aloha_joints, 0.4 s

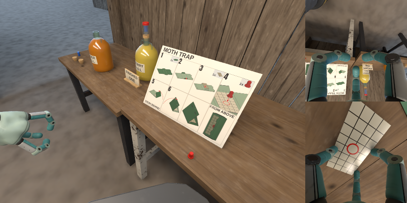R joints 47 90 -56 54 -116 100 -21, 278 -770 17, 0 0 -100, -70 72 0, 86, tips 0 -58 147, 40 25 147, -40 26 147. L joints 75 66 -63 124 -120 88 106, 471 245 120, 35 -36 -87, 31 92 -25, 32, tips 0 24 132, 21 -12 132, -20 -12 132. Torso joints 247. Base. Camera 107 -21 512, 75 -17 -64, -22 -97 0
[1.302, 1.151, -1.108, 2.159, -2.097, 1.539, 1.847, 0.22, 0.000, 0.024, 0.132, 0.021, -0.012, 0.132, -0.020, -0.012, 0.132, 0.827, 1.569, -0.977, 0.943, -2.020, 1.743, -0.367, 0.61, 0.000, -0.058, 0.147, 0.040, 0.025, 0.147, -0.040, 0.026, 0.147, 0.247, 0.000, 0.000, 0.000]

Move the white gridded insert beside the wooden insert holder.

[1.302, 1.152, -1.108, 2.160, -2.096, 1.538, 1.847, 0.22, 0.000, 0.024, 0.132, 0.021, -0.012, 0.132, -0.020, -0.012, 0.132, 0.856, 1.682, -0.969, 1.190, -1.998, 1.804, -0.225, 0.50, 0.000, -0.050, 0.147, 0.035, 0.020, 0.146, -0.035, 0.020, 0.145, 0.247, 0.000, 0.000, 0.000]
